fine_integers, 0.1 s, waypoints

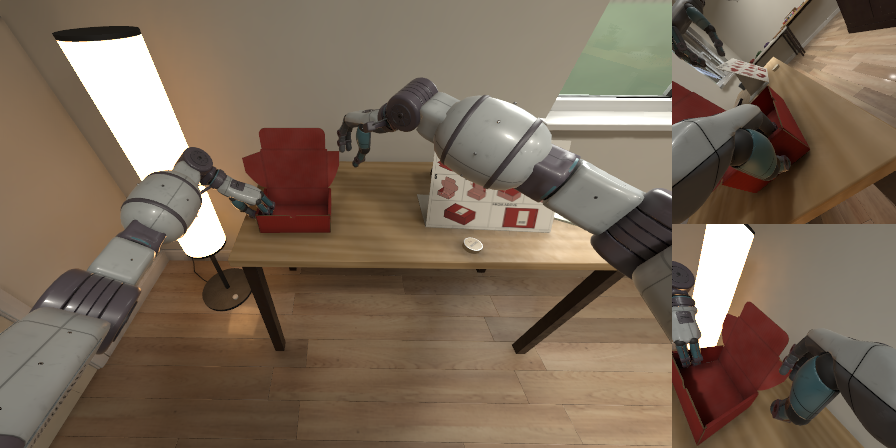R 910 -43 1044, 20 20 -96, 84 48 28, 46, tips 21 25 153, 30 91 155, 6 92 154. L 888 270 817, 17 -12 -98, 3 99 -11, 4, tips 22 -58 151, 29 -83 154, 6 -83 154. Base. Head 0 43. Camera 214 0 1412, 73 0 -68, 0 -100 0
91045,-4345,104421,15115,26281,4198,4600,2138,2484,15338,3016,9095,15478,585,9152,15449,88775,26994,81666,350,29608,-1748,402,2177,-5819,15133,2920,-8258,15395,562,-8265,15369,0,0,0,0,7505

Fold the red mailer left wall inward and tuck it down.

97632,-1770,104259,15989,25870,4053,4716,2067,2408,15345,3084,9182,15542,589,9158,15445,89238,27297,81719,319,29566,-1700,27,2401,-6995,14715,2905,-7133,15076,637,-7450,14987,37,6,2,78,7630
